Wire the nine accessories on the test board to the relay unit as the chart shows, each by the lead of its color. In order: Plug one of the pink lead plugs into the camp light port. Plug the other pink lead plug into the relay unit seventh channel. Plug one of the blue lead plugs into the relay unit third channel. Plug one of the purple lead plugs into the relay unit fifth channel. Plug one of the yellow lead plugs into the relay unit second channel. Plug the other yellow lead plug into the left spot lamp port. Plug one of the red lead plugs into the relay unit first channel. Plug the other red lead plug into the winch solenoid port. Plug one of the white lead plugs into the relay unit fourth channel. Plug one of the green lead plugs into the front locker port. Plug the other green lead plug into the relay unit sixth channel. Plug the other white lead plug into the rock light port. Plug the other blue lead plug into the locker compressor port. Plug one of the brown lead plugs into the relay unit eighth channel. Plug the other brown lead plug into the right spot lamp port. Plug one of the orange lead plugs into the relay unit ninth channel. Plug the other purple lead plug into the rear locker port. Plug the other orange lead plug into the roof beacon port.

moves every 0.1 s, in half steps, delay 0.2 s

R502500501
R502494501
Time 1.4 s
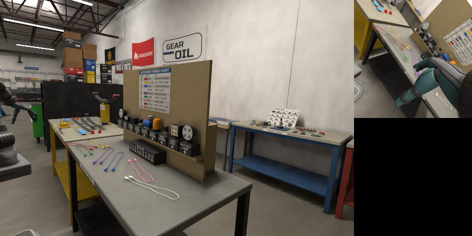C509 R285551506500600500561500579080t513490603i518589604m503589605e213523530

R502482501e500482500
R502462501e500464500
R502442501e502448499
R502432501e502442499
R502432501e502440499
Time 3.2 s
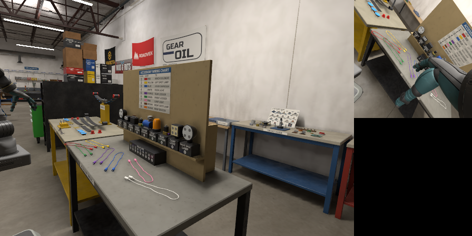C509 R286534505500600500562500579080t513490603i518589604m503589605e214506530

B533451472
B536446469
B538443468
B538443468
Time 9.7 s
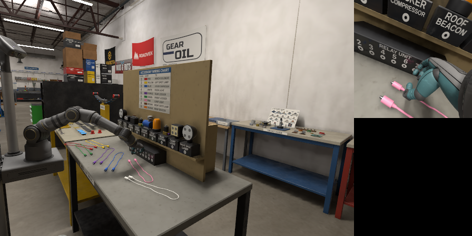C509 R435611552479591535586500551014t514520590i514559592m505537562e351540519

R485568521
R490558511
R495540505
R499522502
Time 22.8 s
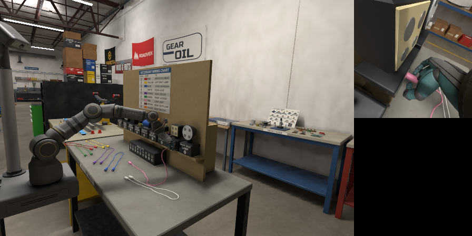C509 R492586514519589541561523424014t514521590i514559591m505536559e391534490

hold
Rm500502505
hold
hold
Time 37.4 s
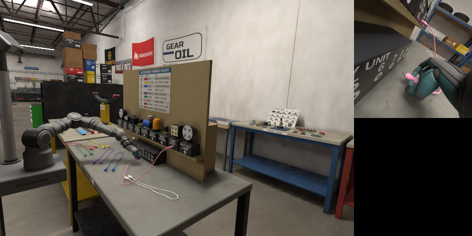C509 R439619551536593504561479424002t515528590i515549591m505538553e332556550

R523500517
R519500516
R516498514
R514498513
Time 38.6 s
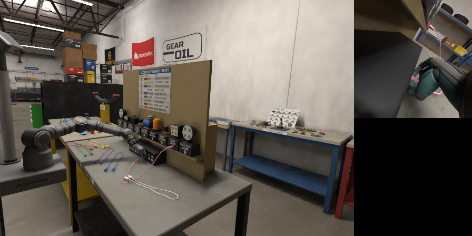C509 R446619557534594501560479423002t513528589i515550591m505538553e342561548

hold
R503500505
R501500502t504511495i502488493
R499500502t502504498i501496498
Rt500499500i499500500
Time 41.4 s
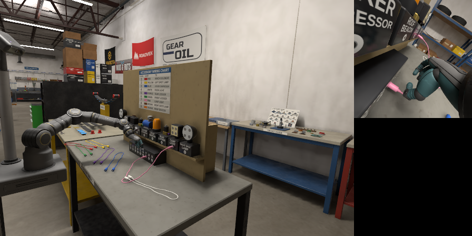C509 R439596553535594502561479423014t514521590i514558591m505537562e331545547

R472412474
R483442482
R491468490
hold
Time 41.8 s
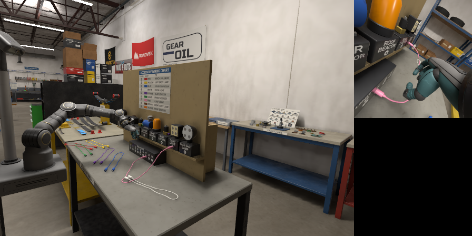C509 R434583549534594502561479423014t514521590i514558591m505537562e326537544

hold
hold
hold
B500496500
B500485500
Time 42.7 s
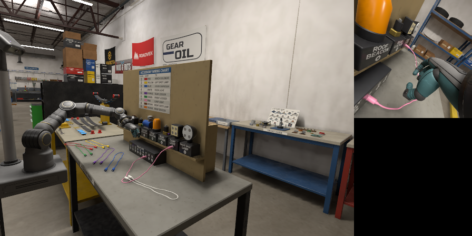C509 R438580543534594501560479423014t514521590i514558591m505537562e329535539

B500448500
B500459500
B500475500
hold
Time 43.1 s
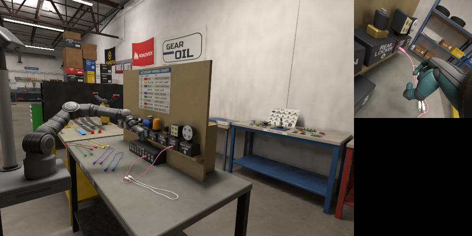C509 R454580524534594502560479423014t514521590i514558591m505537562e345535519

hold
hold
hold
hold
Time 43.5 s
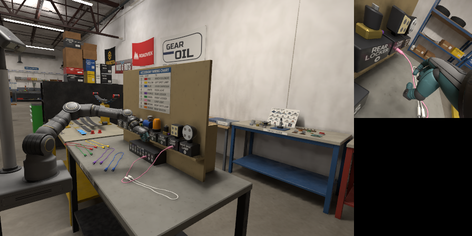C509 R455580523534594501560479423014t514521590i514558591m505537562e347535518

R478502496494488508500
R452504492488474518500
R425508489481458528500
R405514486474448534500
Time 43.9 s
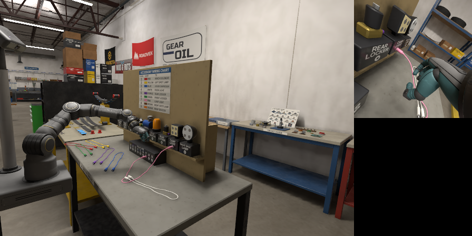C509 R455580523533594501562479425014t514521590i514558591m505537562e347535518

R394524485469440537500
R388534484467438538500
R386546485464438536500
R386560485462438535500
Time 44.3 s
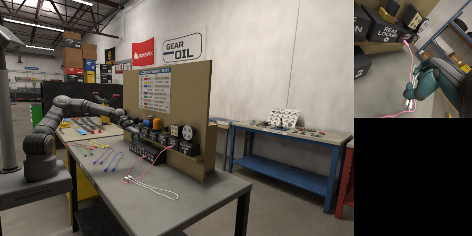C509 R440582520518598495582482446014t514521590i514558591m505537562e337526512

R384574485459438532500
R387588487458438528500
R391600488459442525500
R404608488462448521500
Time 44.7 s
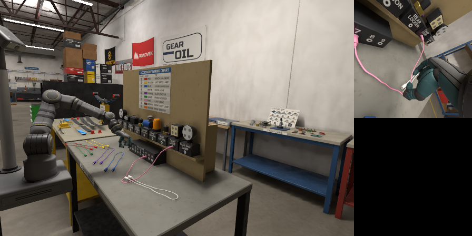C509 R423591518506598479597490478014t514521590i514558591m505537562e328518503

R427602491471462516500
R455590493480476511500
R476562496
R491536498497494503500
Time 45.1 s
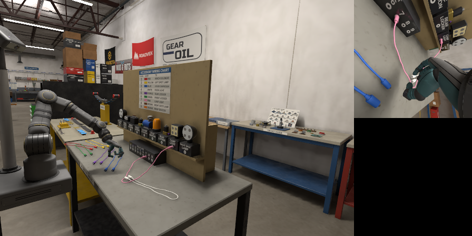C509 R409606515504592462600498505014t514521590i514558591m505537562e322519502

hold
hold
hold
hold
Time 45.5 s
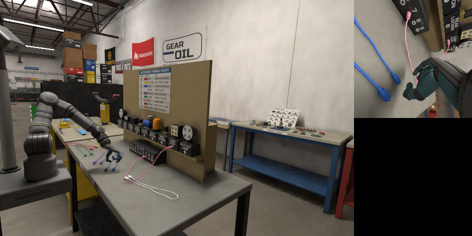C509 R407612515504591460600500509014t514521590i514558591m505537562e321521505

hold
hold
hold
R504498499
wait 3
R502522499500498500500
R501542502
R501556502500496500500
R501556502
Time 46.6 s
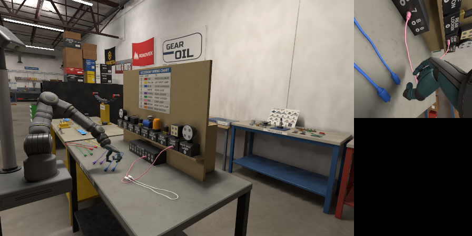C509 R407612515504591460600500509014t514521590i514558591m505537562e321522505

R502550501
R502542499
R502530499
hold
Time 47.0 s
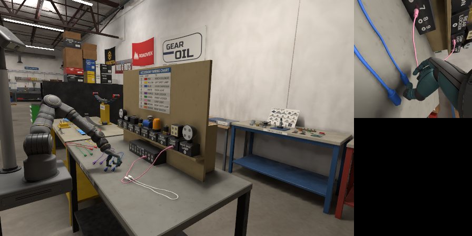C509 R407621515505591460599500511014t514521590i514558591m505537562e322526510

hold
Rt500502500i500497500
Rt501504500i501495500
Rt501504500
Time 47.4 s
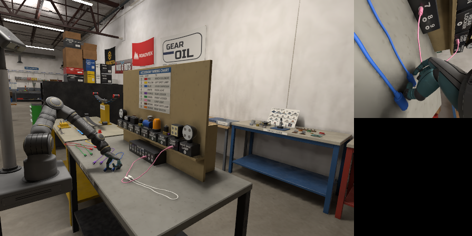C509 R407624515505591460599500511014t514521590i514558591m505537562e323529512

R502500499i501495500
Rt500502500i500495500
Rt500502500i500495500
Rt500502500i500495500
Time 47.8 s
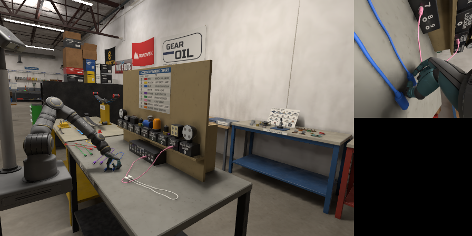C509 R407624515505591460599500511008t515525590i515553592m505537562e323529512

Rt500500499i500498499
Rt501506497i502493496m500500498
Rt501512494i502488492m500500497
Rt502514493i503487492
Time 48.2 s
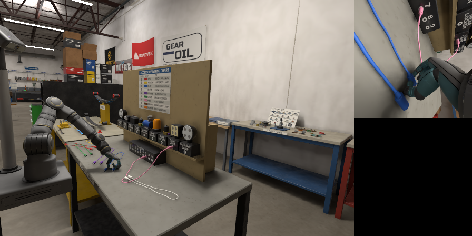C509 R407624515505591460599500511005t515526590i515550592m505537562e323529512

Ri500486492m500500497
Rt503514493
Rm500500497
Rt503515493i502486491
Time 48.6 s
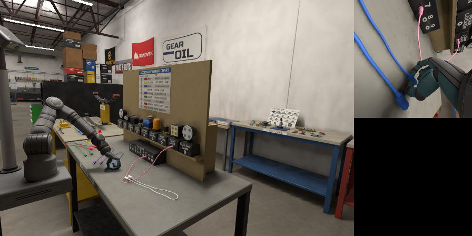C509 R407624515505591460599500511003t514527589i517549591m505537559e323529512

hold
Rm500500498
hold
hold
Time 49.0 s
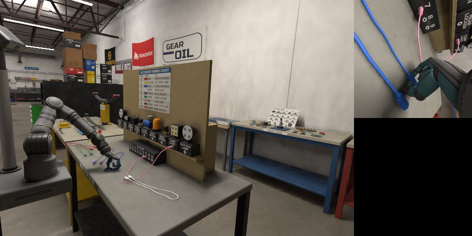C509 R407624515505591460599500511003t514527590i515549592m505537556e323529512

Rm500501498
R501502498
hold
hold
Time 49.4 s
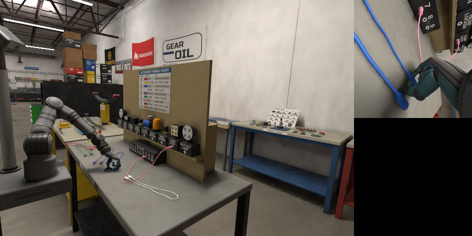C509 R407624515505591460599500511004t515527590i515549592m505537554e323529512

hold
hold
R502478499t502516491i503485490
R502452499
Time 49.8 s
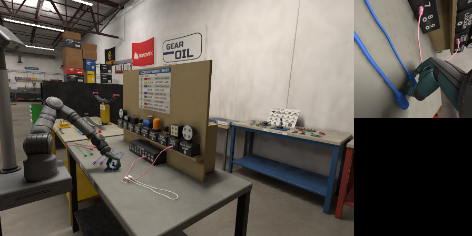C509 R407624515505591460599500511004t515527590i515549592m505538553e323529512

R502416499501498502500
R499396504499494502500
R494402516496478509500
R488426532494460518500
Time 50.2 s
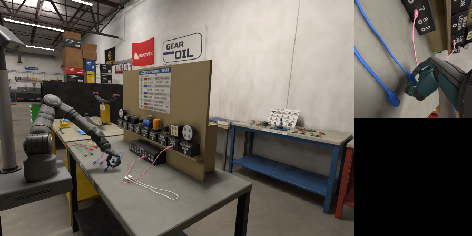C509 R407617516505592460599500512003t515527590i516548592m505538553e322525509

R483456544492446525500
R482480550491438527500
R481494553491436529500
R480502555493434529500
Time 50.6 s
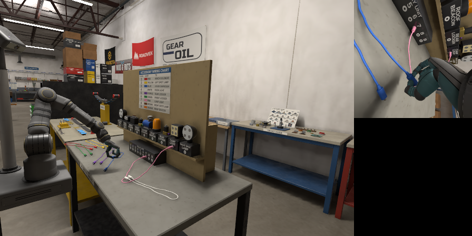C509 R405606520505591458595509530003t515527590i516548592m505538553e323515497

R480502557493434529500
R478502558495432526500
R478500558498432523500
R476502558500430523500
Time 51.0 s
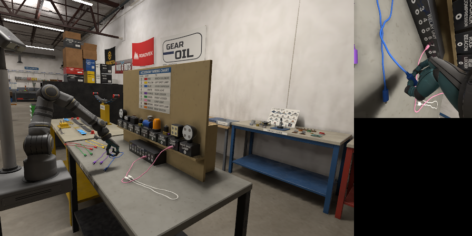C509 R401607528506589456578524558003t515527590i516549592m505538553e332510491

R476502558503430520500
R476502556507430517500
R476502556509428512500
R475502554515428508500
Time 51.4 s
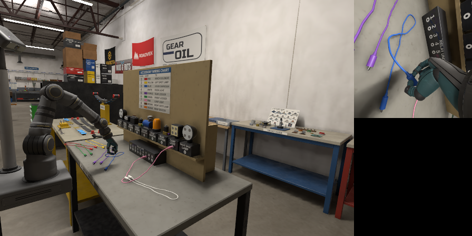C509 R398607537511590458549532581003t515527590i516549592m505538553e339509488

R475504554519428507500
R477504552522430504500
R479504551525432502500
R478502549529434499500
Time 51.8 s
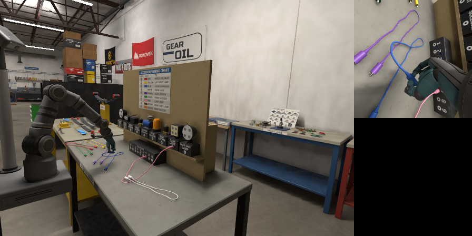C509 R394608545520593469515528595003t515527590i516549592m505538553e344509486

R477502547532434498500t503516492
R479502547534434497500
R481504546536434496500
R484506550536436496500e560520499
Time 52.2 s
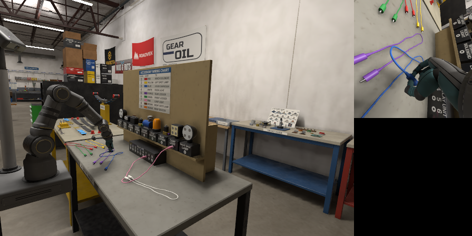C509 R390609553527596491482515597003t515527590i516548592m505538553e350509484

R500510562536438496500e570532514
R520518575536440496500e581550532
R552528587528452497500
R576538591520468499500
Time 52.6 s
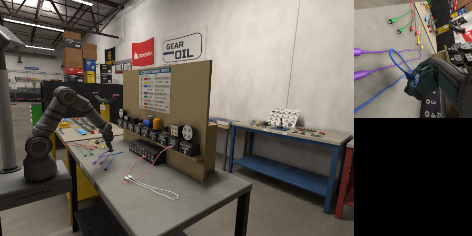C509 R388610562527595516451499587003t515527590i516548592m505538553e359511483

R584540581512482499500
R576536567506492498500
R553526542
R531514523
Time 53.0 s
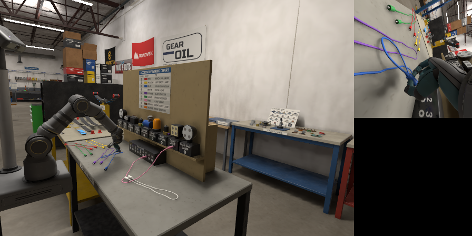C509 R398615576523592531437490577003t515527590i516548592m505538553e372522491

hold
hold
hold
hold
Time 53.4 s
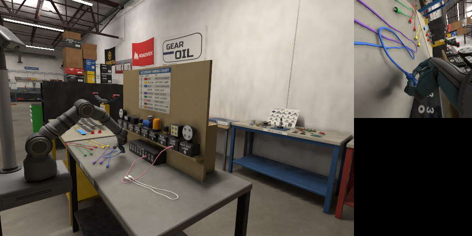C509 R403617580523592532436490576003t516527590i516549592m505538553e376528495

R515504502493498506500
R533508506489494513500
R553512513482490519500
R565514518481490522500
R566512524484492517500
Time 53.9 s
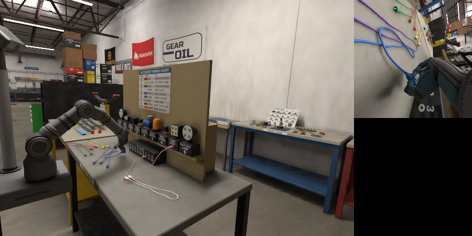C509 R404618580521593530436490576003t516527590i516549592m505538553e376530497

R559508528
R541504522
R523500515
R510498506500500500500
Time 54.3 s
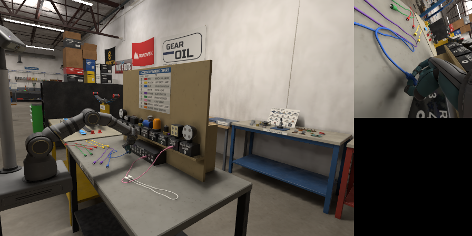C509 R413620584511597522433490574003t516527590i516549592m505538553e380543503

R504498501
hold
hold
R507500504
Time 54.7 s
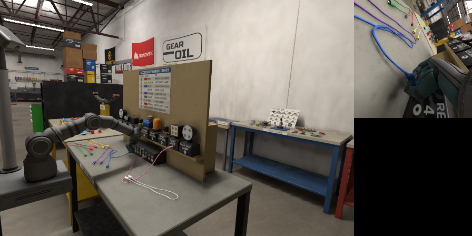C509 R416620585510597522433491574003t516527590i516549592m505538553e381547505

R511500510
R516500514
R516500514
R516498512
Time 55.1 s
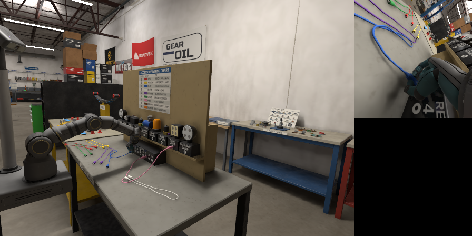C509 R417620586510597522433490574003t516527590i516549592m505538553e382548505

R515496510
R515494510
R515494508
R515494508
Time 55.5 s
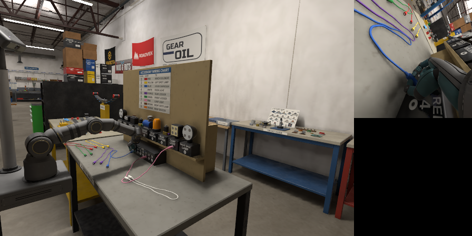C509 R419620588510597522433491574003t517527590i516548592m505538553e382553507

R517494510
R519496509
R519498509
hold
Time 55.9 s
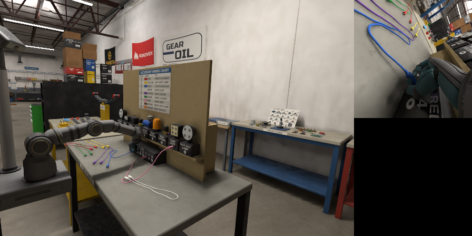C509 R420619589510597522433490573002t519528590i516548591m505538553e383557507

hold
hold
hold
hold
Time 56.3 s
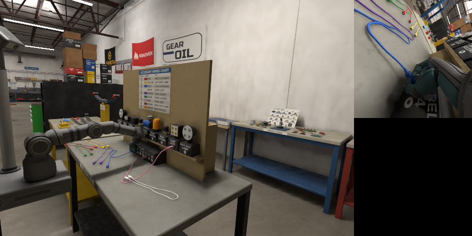C509 R420619590510597522433490573002t522528590i516548591m505538553e383560508

R508500498
R501500496t496512494i501487493
R500500494t498504498i500495498
Rt500499500i499500500
Rt501499500i500501500
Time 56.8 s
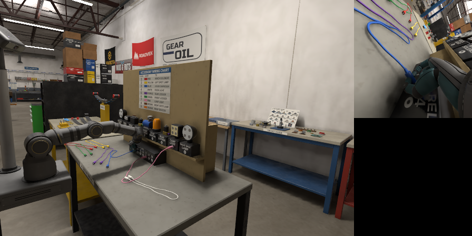C509 R420619590510597522433490573002t522528590i517548591m505538553e383559508

Rt501498500i500501500
Rt500498500i500502499
Rt499494501i499506499m500500501
Rt496493502i499507500m500499504
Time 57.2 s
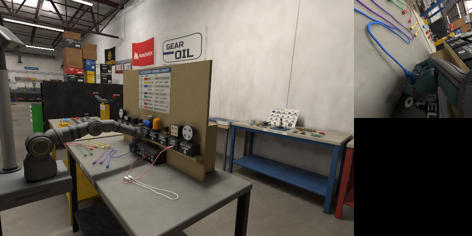C509 R421619589510597522433490574005t522526590i516551592m505538553e383556507

Rt494497500i499505500m500500505
Rt494500500i499502500m500500505
Ri499500500m500500505
R497498497507502494500m500499504
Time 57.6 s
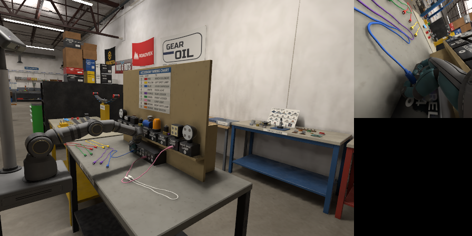C509 R421619589510597522433491574014t519520591i515557591m505537556e383556507

R495496491513506486500t499501500
R493496488518510481500m500500502
R490496484519512478500t499500500m500500501
R492498486514508484500
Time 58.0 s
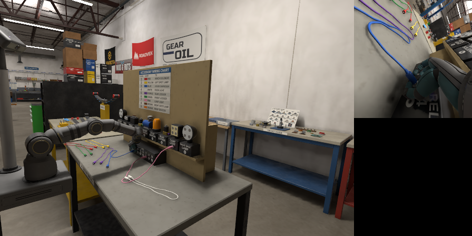C509 R420619589512596524433490574012t515522591i514557591m505536561e382553506

hold
R498498494503502495500
Rt500503500i500497500
Rt500505500i500495500
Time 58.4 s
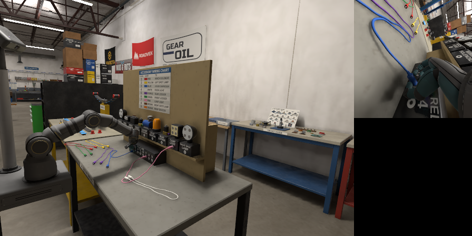C509 R419619587522592531436490576012t514522591i514557591m505537562e382543502

hold
Ri500495500
Rt500502500i500495500
Ri500501500
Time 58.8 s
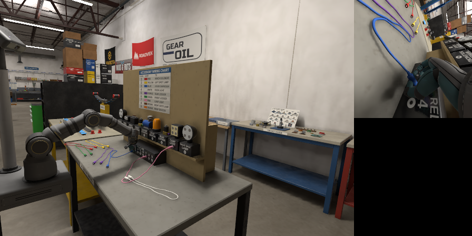C509 R419619587523592531436490577006t514526591i515553592m505536562e381542502

Rt500499500i500499500
Rt500504497i501493496m500500499
Rt502511494i503486493m500500497
Rt502516490i504483489
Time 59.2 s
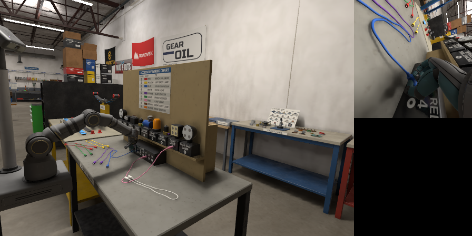C509 R419618587523592531436490577005t514527591i515552592m505536562e381542502

Rt502516491m500500497
R502500499t502517490i502483489m500500497
R507498502
R510498506m500500497
